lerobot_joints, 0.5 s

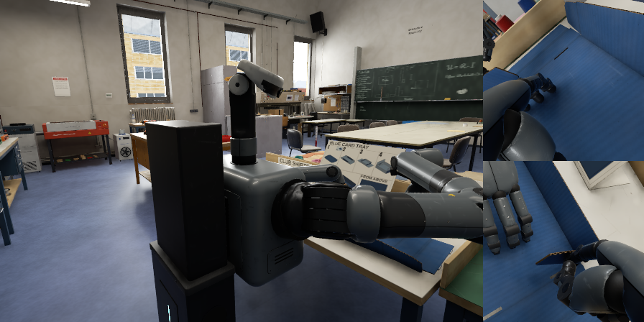R joints 70 59 -60 95 83 -81 20, 614 -179 886, -33 -18 -92, 80 46 -38, 0, tips 36 77 94, 29 110 121, 6 40 65, -13 38 59. L joints 58 40 -52 91 91 -66 -37, 587 14 799, 1 -1 -100, -4 100 -1, 96, tips 17 37 106, 32 -130 106, 6 -131 107, -21 -131 104. Torso joints 528. Base. Camera -327 -503 1292, 58 79 -22, 80 -59 -2
{"right_j1.pos": 70.0, "right_j2.pos": 58.8, "right_j3.pos": -59.5, "right_j4.pos": 94.7, "right_j5.pos": 83.2, "right_j6.pos": -80.8, "right_j7.pos": 19.8, "right_grip.pos": 0, "right_thumb_x.pos": 35.6, "right_thumb_y.pos": 77.5, "right_thumb_z.pos": 94.2, "right_index_x.pos": 29.5, "right_index_y.pos": 109.5, "right_index_z.pos": 120.6, "right_middle_x.pos": 5.6, "right_middle_y.pos": 40.3, "right_middle_z.pos": 64.8, "right_ring_x.pos": -13.0, "right_ring_y.pos": 37.5, "right_ring_z.pos": 59.5, "left_j1.pos": 57.5, "left_j2.pos": 40.5, "left_j3.pos": -52.1, "left_j4.pos": 90.7, "left_j5.pos": 90.6, "left_j6.pos": -65.9, "left_j7.pos": -37.1, "left_grip.pos": 100, "left_thumb_x.pos": 16.9, "left_thumb_y.pos": 37.1, "left_thumb_z.pos": 106.0, "left_index_x.pos": 31.8, "left_index_y.pos": -130.0, "left_index_z.pos": 106.0, "left_middle_x.pos": 5.6, "left_middle_y.pos": -130.9, "left_middle_z.pos": 107.2, "left_ring_x.pos": -20.5, "left_ring_y.pos": -130.8, "left_ring_z.pos": 104.1, "t1.pos": 528.1, "forward.pos": 0.0, "left.pos": 0.0, "turn_left.pos": 0.0}

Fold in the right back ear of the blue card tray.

{"right_j1.pos": 71.5, "right_j2.pos": 54.1, "right_j3.pos": -60.6, "right_j4.pos": 91.4, "right_j5.pos": 81.7, "right_j6.pos": -80.9, "right_j7.pos": 21.2, "right_grip.pos": 0, "right_thumb_x.pos": 35.6, "right_thumb_y.pos": 77.6, "right_thumb_z.pos": 94.9, "right_index_x.pos": 29.3, "right_index_y.pos": 110.1, "right_index_z.pos": 120.1, "right_middle_x.pos": 5.6, "right_middle_y.pos": 40.3, "right_middle_z.pos": 64.6, "right_ring_x.pos": -12.8, "right_ring_y.pos": 37.6, "right_ring_z.pos": 59.4, "left_j1.pos": 57.6, "left_j2.pos": 40.2, "left_j3.pos": -52.8, "left_j4.pos": 90.0, "left_j5.pos": 90.1, "left_j6.pos": -66.3, "left_j7.pos": -36.9, "left_grip.pos": 100, "left_thumb_x.pos": 17.0, "left_thumb_y.pos": 33.9, "left_thumb_z.pos": 108.2, "left_index_x.pos": 32.0, "left_index_y.pos": -129.9, "left_index_z.pos": 106.1, "left_middle_x.pos": 5.6, "left_middle_y.pos": -125.9, "left_middle_z.pos": 111.2, "left_ring_x.pos": -20.7, "left_ring_y.pos": -130.7, "left_ring_z.pos": 104.3, "t1.pos": 527.6, "forward.pos": 0.0, "left.pos": 0.0, "turn_left.pos": 0.0}
